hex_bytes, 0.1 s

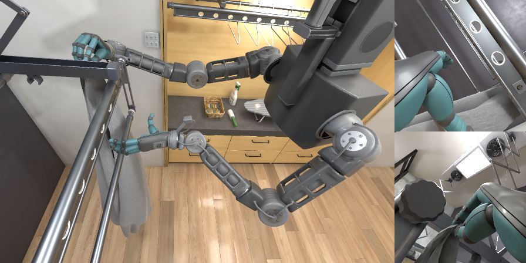R -310 326 559, -16 18 -97, -3 -98 -18, 0, tips 14 37 124, 22 51 126, 5 40 120, -12 43 118. L -171 488 453, -79 0 61, 61 0 79, 96, tips 16 36 106, 21 -130 107, 4 -131 108, -13 -131 104. Base. Camera 2015, 8 73 68, 99 -11 0

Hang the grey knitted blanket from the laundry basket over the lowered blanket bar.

800800800800800800FFF8008008008008008008008008008008008007FD7BB9127D1800801000800800800800800800800800800800800800800800800
